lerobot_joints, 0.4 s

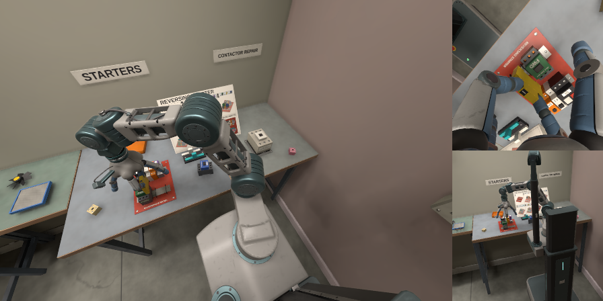R joints 14 -77 22 86 0 71 64, 412 328 149, 0 0 -100, 100 -1 0, 27, tips 0 -22 156, 98 0 156, 0 24 157, -97 0 156. Torso joints 589. Base. Camera 10 133 695, 58 -25 -78, -40 -92 0
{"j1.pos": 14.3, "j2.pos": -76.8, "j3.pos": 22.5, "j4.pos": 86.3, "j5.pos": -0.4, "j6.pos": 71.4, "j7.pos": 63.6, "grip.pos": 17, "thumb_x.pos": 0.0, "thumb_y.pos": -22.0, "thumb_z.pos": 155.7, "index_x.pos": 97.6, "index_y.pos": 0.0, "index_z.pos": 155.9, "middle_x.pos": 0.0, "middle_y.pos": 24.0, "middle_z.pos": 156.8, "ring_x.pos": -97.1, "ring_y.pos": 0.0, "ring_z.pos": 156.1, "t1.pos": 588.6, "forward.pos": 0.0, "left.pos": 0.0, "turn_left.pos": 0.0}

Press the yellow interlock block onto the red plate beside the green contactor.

{"j1.pos": 14.8, "j2.pos": -78.6, "j3.pos": 22.6, "j4.pos": 88.1, "j5.pos": 3.0, "j6.pos": 68.7, "j7.pos": 62.1, "grip.pos": 8, "thumb_x.pos": 0.0, "thumb_y.pos": 1.0, "thumb_z.pos": 142.7, "index_x.pos": 97.9, "index_y.pos": 0.0, "index_z.pos": 155.6, "middle_x.pos": 0.0, "middle_y.pos": -16.0, "middle_z.pos": 128.8, "ring_x.pos": -97.4, "ring_y.pos": 0.0, "ring_z.pos": 156.1, "t1.pos": 588.6, "forward.pos": 0.0, "left.pos": 0.0, "turn_left.pos": 0.0}
